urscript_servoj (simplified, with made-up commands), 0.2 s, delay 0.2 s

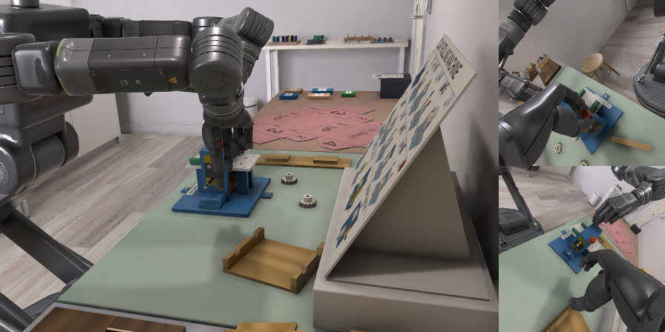R joints 99 37 -92 50 128 -91 -92, 585 -258 123, 0 0 -100, -25 97 0, 65, tips 15 7 124, 24 87 125, 6 86 125, -10 40 66, -21 39 59. L joints 94 19 -81 75 116 -75 -59, 505 -18 136, 0 -1 -100, 37 93 -1, 13, tips 16 -32 125, 22 -63 126, 5 -56 124, -10 -42 56, -22 -42 51. Torso joints 204. Base. Camera 845 -948 402, -27 90 -34, 96 27 -5
right: servoj([1.7282, 0.6402, -1.6116, 0.8694, 2.2425, -1.5798, -1.5986])
right: rq_move(82)
right: set_thumb([0.015, 0.007, 0.124])
right: set_index([0.024, 0.087, 0.125])
right: set_middle([0.006, 0.086, 0.125])
right: set_ring([-0.010, 0.040, 0.066])
right: set_little([-0.021, 0.039, 0.059])
left: servoj([1.6445, 0.3340, -1.4217, 1.3014, 2.0299, -1.3170, -1.0345])
left: rq_move(221)
left: set_thumb([0.016, -0.032, 0.125])
left: set_index([0.022, -0.063, 0.126])
left: set_middle([0.005, -0.056, 0.124])
left: set_ring([-0.010, -0.042, 0.056])
left: set_little([-0.022, -0.042, 0.051])
set_torso([0.204])
set_base([0.000, 0.000, 0.0000])

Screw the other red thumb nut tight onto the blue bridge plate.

right: servoj([1.7271, 0.6382, -1.6117, 0.8652, 2.2426, -1.5809, -1.6005])
right: rq_move(83)
right: set_index([0.024, 0.088, 0.125])
left: servoj([1.6460, 0.3318, -1.4240, 1.3021, 2.0271, -1.3214, -1.0305])
left: rq_move(195)
left: set_thumb([0.016, -0.026, 0.124])
left: set_index([0.022, -0.069, 0.126])
left: set_middle([0.005, -0.065, 0.124])
left: set_ring([-0.010, -0.041, 0.058])
left: set_little([-0.021, -0.041, 0.052])
set_base([0.000, 0.000, -0.0003])
